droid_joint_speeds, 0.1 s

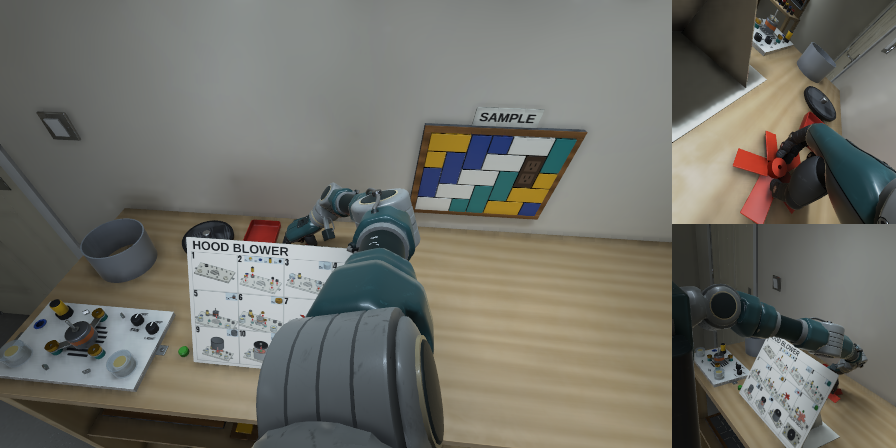R joints -23 67 0 35 142 -53 -94, 240 -710 910, 0 0 -100, 99 11 0, 29, tips 15 24 124, 24 69 126, 6 69 125, -10 41 66, -21 39 59. Torso joints 902. Base. Head -83 43. Camera 60 -91 1629, 9 -72 -68, -99 -12 0

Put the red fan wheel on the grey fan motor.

[0.00, 0.00, 0.00, 0.00, 0.00, 0.00, 0.00, 0.74, 0.000, 0.000, 0.000, -0.005, 0.021, -0.004, 0.000, 0.021, -0.004, 0.000, 0.000, 0.000, 0.000, 0.000, 0.000, 0.000, 0.000, 0.000, 0.00, 0.00, 0.00]
